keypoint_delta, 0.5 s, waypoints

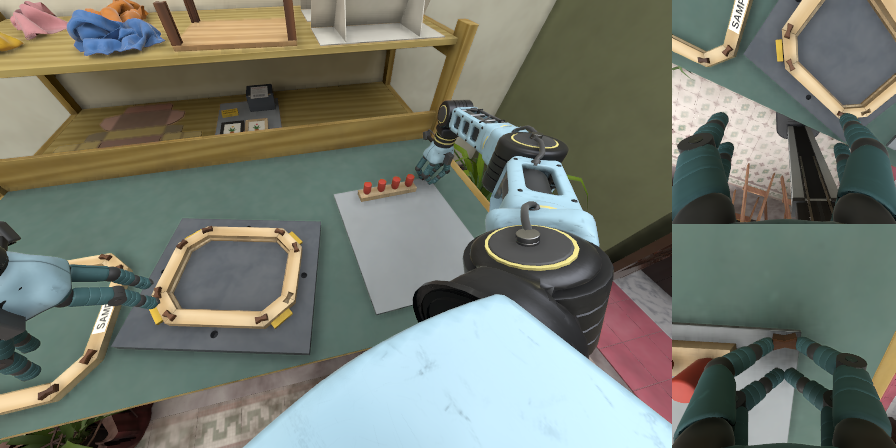R 315 536 621, 0 100 1, 95 0 32, 20, tips 18 -17 131, 19 19 131, -19 7 127, -19 -7 127. L -322 325 92, 0 100 0, 78 0 62, 112, tips 19 66 131, 19 -66 131, -19 -66 131, -19 66 131. Base. Head -39 52. Camera 1428, 0 79 62, 100 0 0

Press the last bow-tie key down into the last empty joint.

R497489499515501505485501495t500515494i500476490m500488494r500511494 L500500500 B500500500
